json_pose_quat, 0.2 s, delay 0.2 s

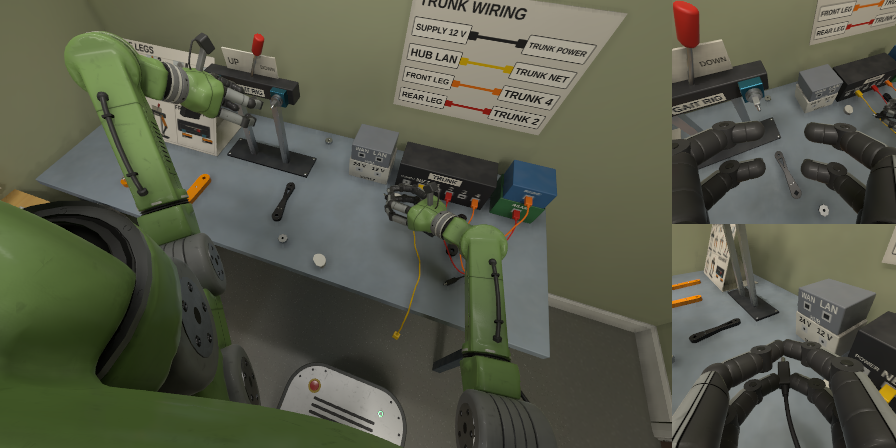R 580 49 901, 53 77 -36, 83 -56 -1, 0, tips 18 -5 145, 18 5 145, -18 11 146, -18 -11 146. L 544 389 1105, 71 -30 -64, -39 -92 0, 32, tips 18 24 130, 18 -24 131, -18 -24 131, -18 23 131. Base. Camera 98 26 1491, 50 19 -84, 35 -94 0
{"right": {"position": [0.580, 0.049, 0.901], "rotation": [0.266, -0.730, -0.383, -0.499], "gripper": 0.000, "thumb": [0.018, -0.005, 0.145], "index": [0.018, 0.005, 0.145], "middle": [-0.018, 0.011, 0.146], "ring": [-0.018, -0.011, 0.146]}, "left": {"position": [0.544, 0.389, 1.105], "rotation": [0.085, 0.888, -0.179, 0.416], "gripper": 0.032, "thumb": [0.018, 0.024, 0.130], "index": [0.018, -0.024, 0.131], "middle": [-0.018, -0.024, 0.131], "ring": [-0.018, 0.023, 0.131]}, "base": [0.000, 0.000, 0.000]}

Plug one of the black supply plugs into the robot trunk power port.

{"right": {"position": [0.598, 0.041, 0.871], "rotation": [0.183, -0.783, -0.262, -0.534], "gripper": 0.001, "thumb": [0.018, 0.021, 0.128], "index": [0.018, -0.032, 0.117], "middle": [-0.018, -0.030, 0.118], "ring": [-0.018, 0.030, 0.118]}, "left": {"middle": [-0.018, -0.024, 0.130]}}
